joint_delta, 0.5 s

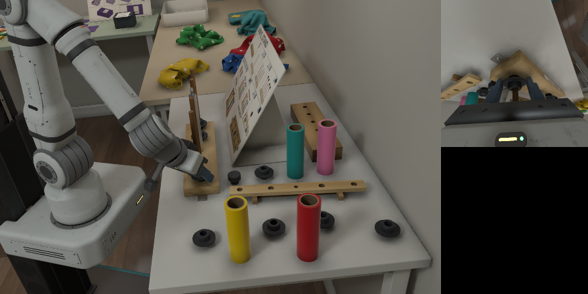R joints 9 1 142 54 45 -125, 391 76 44, 18 56 -81, -95 30 0, 51. Torso joints 332. Camera 734 -673 623, -30 80 -53, 95 29 -9

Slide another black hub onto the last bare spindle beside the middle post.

R536476497466532514509
